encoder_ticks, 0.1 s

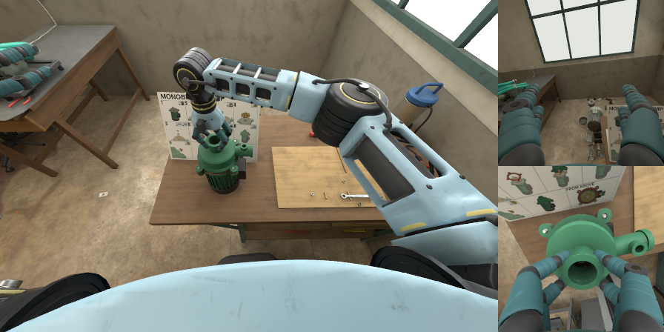R joints 89 -3 -86 66 -92 93 -4, 480 79 267, -1 -1 -100, -30 -95 1, 28, tips 19 -20 130, 19 24 131, -19 24 131, -19 -21 130. L joints -8 47 47 137 -128 60 -83, 478 426 527, 100 4 -7, 3 -99 -14, 112, tips 19 66 131, 19 -66 131, -19 -66 131, -19 66 131. Torso joints 769. Base. Camera 125 -2 675, 53 -4 -85, -8 -100 0
3063,2016,1064,2801,1003,3111,2005,28,19,-20,130,19,24,131,-19,24,131,-19,-21,130,1963,2586,2588,3611,595,2729,1104,112,19,66,131,19,-66,131,-19,-66,131,-19,66,131,769,0,0,2048

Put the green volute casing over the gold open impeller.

3058,2016,1059,2803,1000,3108,2007,14,19,9,114,19,-21,102,-19,-21,101,-19,23,100,1961,2584,2590,3614,596,2730,1103,112,19,66,131,19,-66,131,-19,-66,131,-19,66,131,769,0,0,2048
